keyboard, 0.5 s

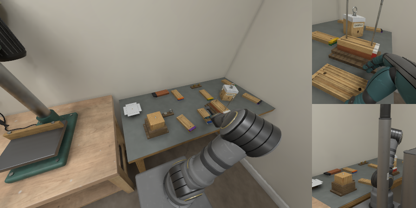R 393 582 475, -17 82 55, 96 0 29, 73, tips 13 -3 104, 17 82 105, 4 82 105. Base. Camera 630, 0 69 72, 100 0 0

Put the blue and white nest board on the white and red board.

> a2 f25 w5
